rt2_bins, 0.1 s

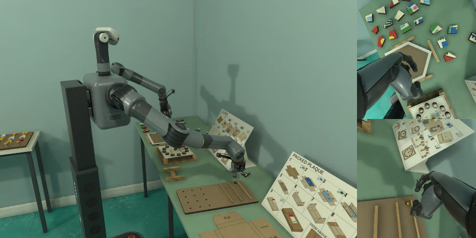R 612 -391 62, 1 0 -100, 82 57 1, 12, tips 17 27 107, 26 66 109, 6 44 75, -13 40 67. L 601 354 191, 8 -70 -71, -8 -71 70, 14, tips 17 -25 107, 26 -68 109, 6 -44 74, -13 -40 67. Base. Camera -291 -1381 830, 46 83 -32, 87 -49 -2

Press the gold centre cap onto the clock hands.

0 128 128 121 128 128 128 223 128 128 128 128 128 128 128 128 128 128 128 128 128 128 128 128 128 128 218 128 128 128 128 128 128 128 128 128 128 128 128 128 128 128
